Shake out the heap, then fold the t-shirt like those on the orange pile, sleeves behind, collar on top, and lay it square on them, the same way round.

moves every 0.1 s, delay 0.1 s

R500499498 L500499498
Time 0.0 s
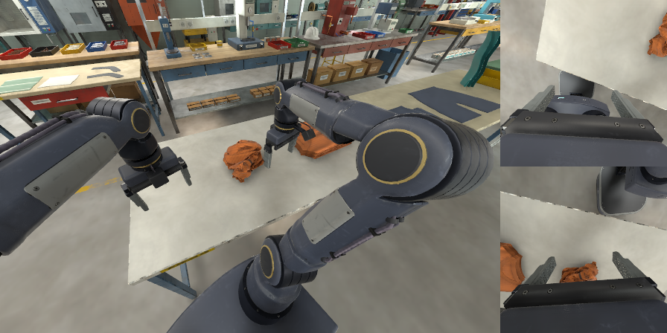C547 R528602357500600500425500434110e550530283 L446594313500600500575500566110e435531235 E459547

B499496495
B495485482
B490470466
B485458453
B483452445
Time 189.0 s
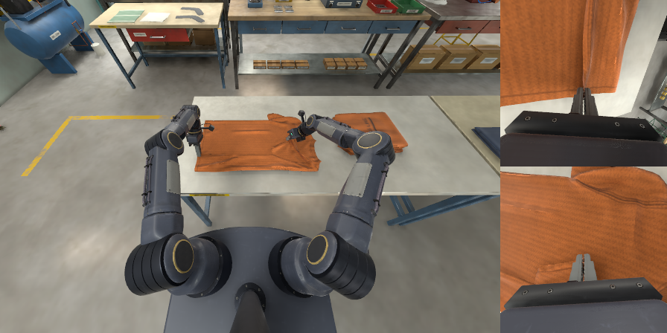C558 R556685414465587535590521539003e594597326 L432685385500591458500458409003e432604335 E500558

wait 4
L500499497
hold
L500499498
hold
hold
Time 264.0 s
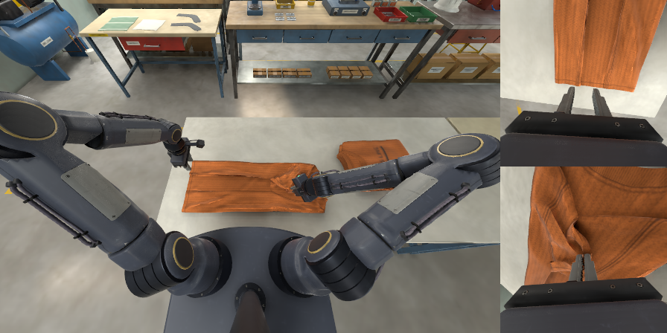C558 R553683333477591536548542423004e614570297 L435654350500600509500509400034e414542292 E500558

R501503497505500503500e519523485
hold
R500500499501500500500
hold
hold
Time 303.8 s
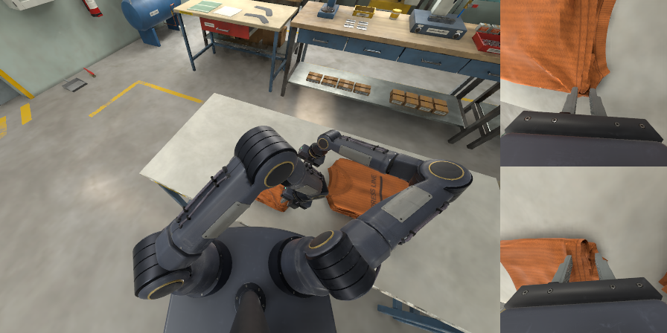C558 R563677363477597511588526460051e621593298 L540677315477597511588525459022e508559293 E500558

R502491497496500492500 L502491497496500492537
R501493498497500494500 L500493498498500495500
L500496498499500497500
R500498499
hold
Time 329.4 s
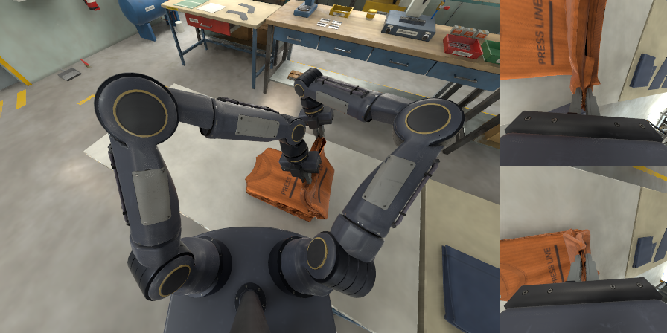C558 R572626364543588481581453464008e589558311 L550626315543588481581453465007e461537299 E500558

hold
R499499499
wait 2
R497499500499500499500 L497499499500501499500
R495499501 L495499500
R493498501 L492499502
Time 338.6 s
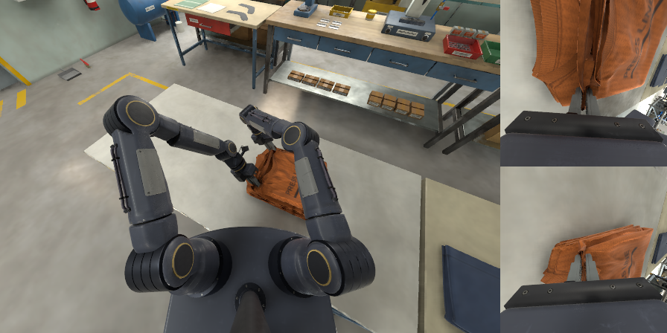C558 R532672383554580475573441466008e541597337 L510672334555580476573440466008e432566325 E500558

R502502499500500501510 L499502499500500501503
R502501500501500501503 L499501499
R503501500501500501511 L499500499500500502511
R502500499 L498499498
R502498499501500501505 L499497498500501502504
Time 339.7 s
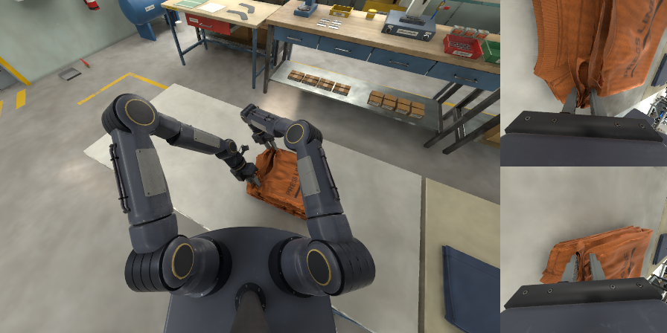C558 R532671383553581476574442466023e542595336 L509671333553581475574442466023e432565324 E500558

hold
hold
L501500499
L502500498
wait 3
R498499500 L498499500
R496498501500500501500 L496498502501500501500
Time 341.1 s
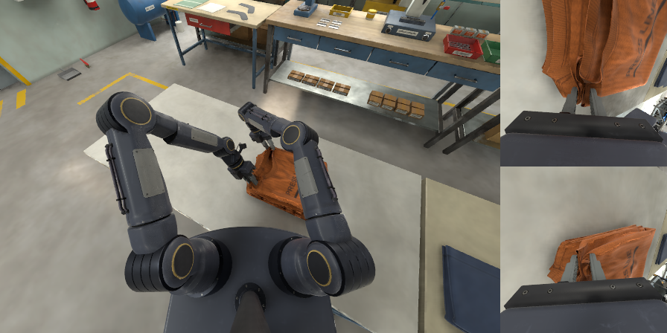C558 R529671384551583476575444465023e539596336 L506670335551583476575444465023e432562322 E500558

R490496503501500502500 L490496504501500502500
R490496504501500503500 L490497504502500503500
R490497504502500504500 L490497504502500504500
R490497503502500504500 L490497504502500504500
R490497503502500504500 L490497504502500504500
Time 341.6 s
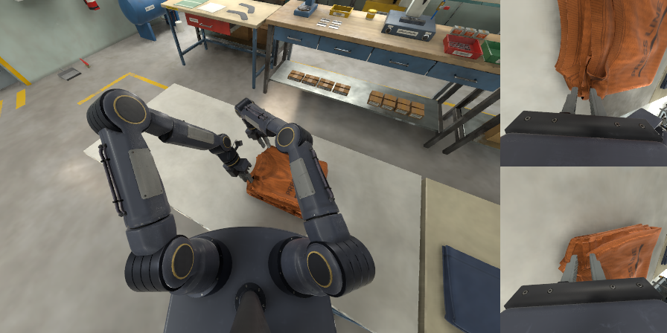C558 R523669387546586478578449464022e536597335 L500668338546586479578449464023e432559319 E500558

R490497503502500504500 L490497504502500504500
R490497504502500504500 L490497504502500505500
R490496504503500505500 L490497504502500505500
R490496503503500505503 L490496504502500505503
R491494503503500505500 L491494504503500506500
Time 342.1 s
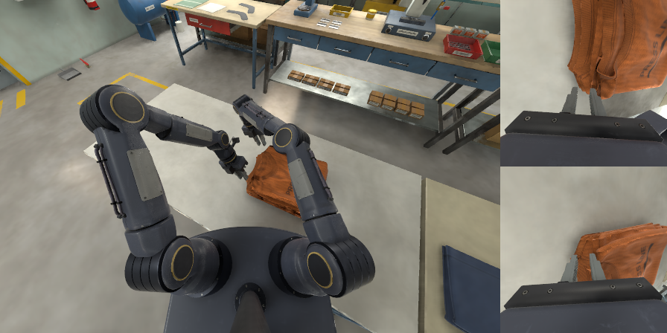C558 R517667390539590482582457462022e534597335 L494667340539590482582457463023e433554317 E500558

R492494503503500506507e507498501 L492493503503500506507
R494491502503500506500 L493492502503500506500
R495490502502500506504 L494491502503500506500
R495489501502500506500 L495489501502500505500
R496490501502500505503 L496489501502500504505
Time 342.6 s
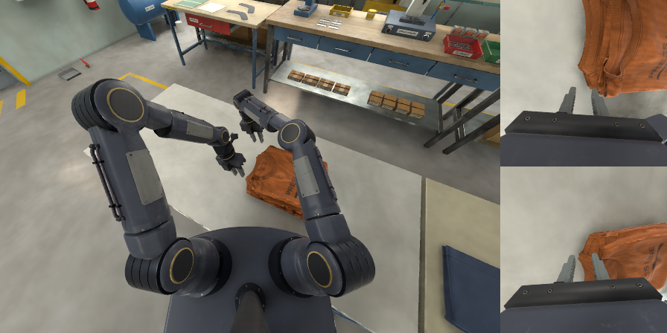C558 R512663392529595486586468460032e537593335 L489663343529595487586468461030e437548312 E500558

R497489500502500504500 L497490501502500504500
R497489500502500504500 L497489500502500504500
R498488500502500504500 L498488500502500504500
R498488500502500504504 L498489500502500504505
R499489500502500503500 L498489500502500504500
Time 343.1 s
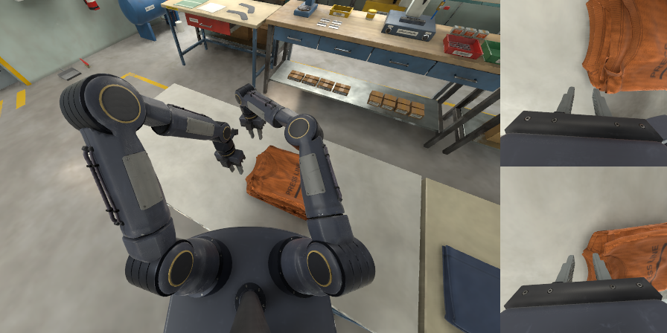C558 R510658393521597490588476459035e542588335 L487657343522597490588476460035e440543307 E500558

R499489499502500503500 L499489500501500504500
R499491499501500503500 L499491500501501503500
R500493499 L499493500501500502500
R500496499500500501500
hold
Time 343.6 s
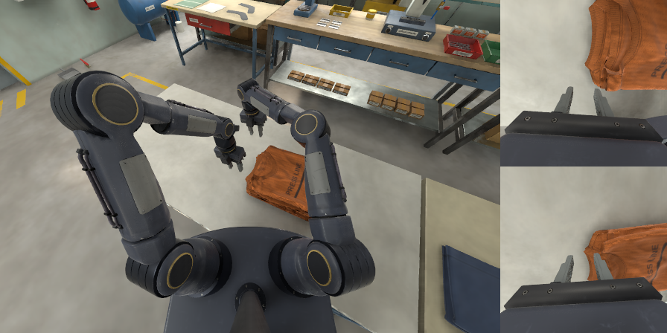C558 R509653393516598492589482459039e545584334 L486652344516598493590483459040e442540304 E500558

hold
R507494496501500500505 L500496498500500500504
R514487492501500501511 L499492498500501501511
R522479488 L499488497501501501500
R528474486501500502509 L498486498501500501517
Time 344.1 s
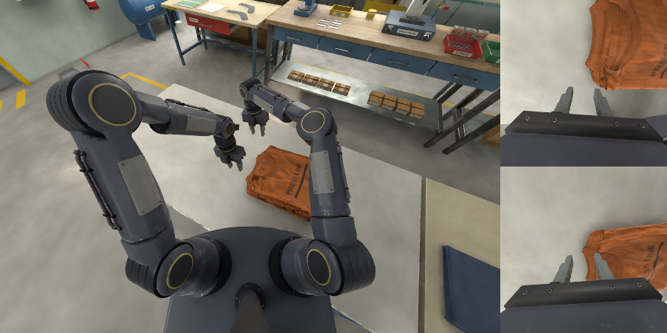C558 R512650392515599493590483459048e550580333 L486651344515599493590483459040e442539303 E500558

R531473485 L497485498
R530475485500501502506 L497485498501500502507
R530475484500500502500 L497486498
R532476483501500502508e533481482 L497486497500500501507
R533478483 L497487497500500501500
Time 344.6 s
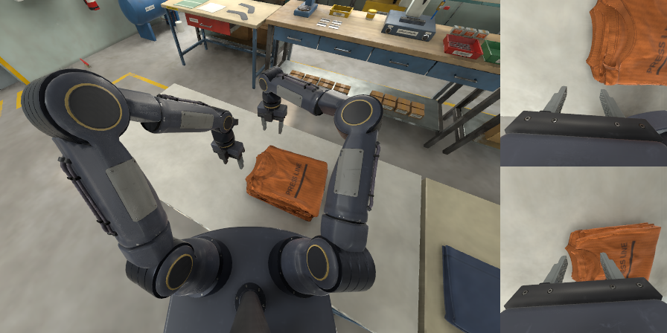C558 R528636384512599495590487458063e568566325 L484643343513599494590486458064e441536297 E500558

R534480482500500501507 L498487498501500502507
R535482481501500502500 L497487498
R535485480501500502505 L497487497501501502505
R535488479500500502500 L497487497
R536491479500500502504 L496488497501500501504
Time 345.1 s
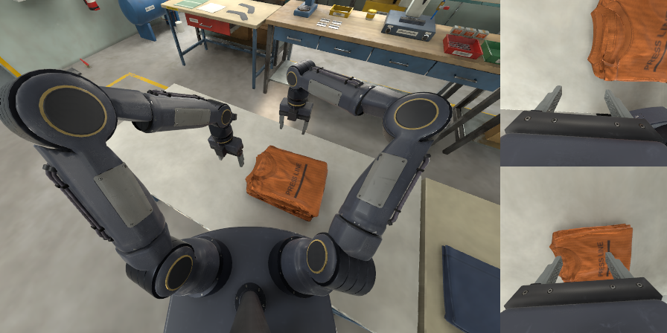C558 R547626375509600497590491458083e585555311 L483636342510599495590489458083e439533292 E500558

R536492479 L496489497501500502500
R537492478500500501503 L497489496500500502504
R536493479501500501500e518491471 L497490497501500501500
R536494479501500501504 L496490497501500501503
R537494478500500501500 L496490497501500502500
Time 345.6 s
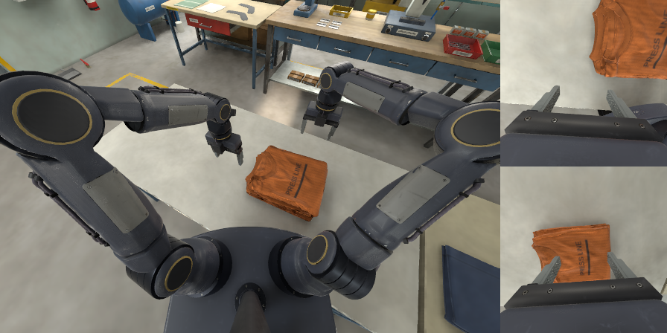C558 R566622365506600498591494458090e596548294 L481630341507600496590492458091e438531288 E500558

R536494478500500501504 L497490497501500502504
R536494479 L497491497
R537495478500501501503 L497491497500500501504
R536496479500500502500 L496492496501500502500
R536496479501500501504 L497492496501500502503
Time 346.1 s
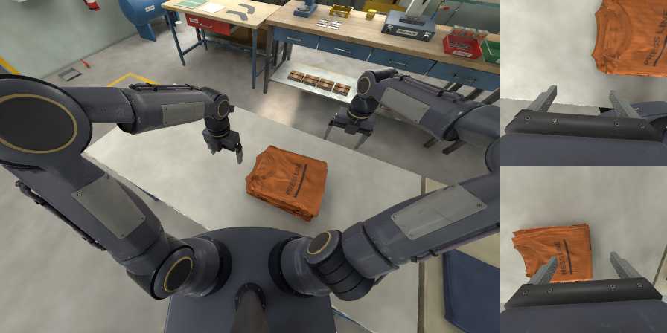C558 R588619352503600499590496458101e600542278 L479625340504600498590495457102e437530285 E500558

R536496478501500501500 L497493497
R536497478500500501503 L496493497501500501504
R536498478500500501500 L496494497501500502500
R535498479 L497494497
R529499483 L497495497
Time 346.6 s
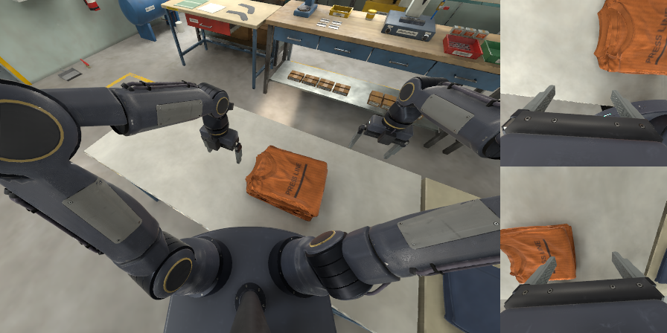C558 R607618342501600500591499458108e599538266 L478621339502600499590498457109e436529282 E500558

R520499488500500500500 L498497497501500501500
R510499493 L498498498
L499499499500500500500
hold
R499499499
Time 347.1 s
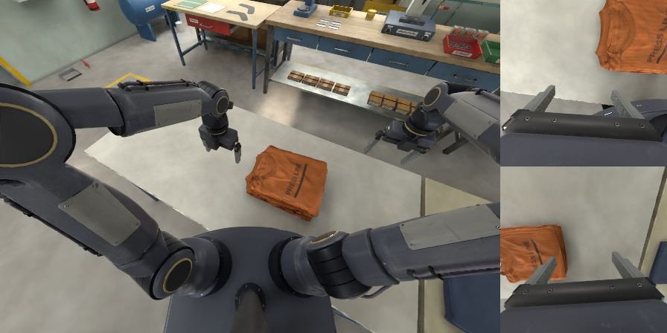C558 R618618335500600500591500458108e598537263 L477620338500600500590500457109e436528280 E500558

hold
hold
R498499498
L498499499
hold
hold
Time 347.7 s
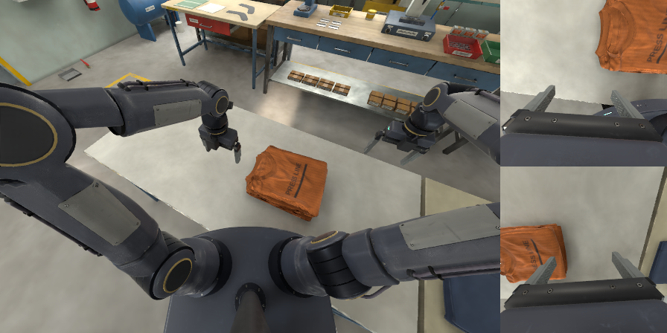C558 R618618335500600500591500458108e598537263 L477620338500600500590500457109e436528280 E500558

hold
hold
hold
hold
hold
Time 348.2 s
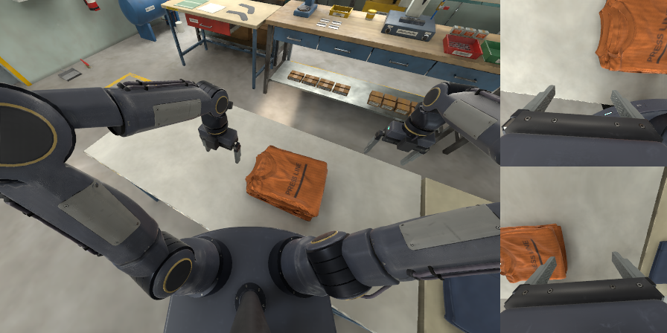C558 R618618335500600500591500458108e598537263 L477620338500600500590500457109e436528280 E500558

hold
hold
hold
hold
hold
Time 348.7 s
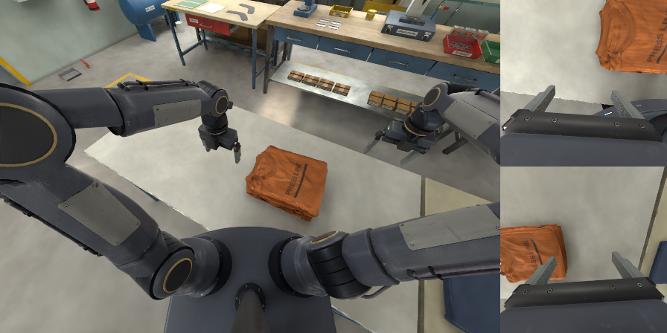C558 R618618335500600500591500458108e598537263 L477620338500600500590500457109e436528280 E500558

done
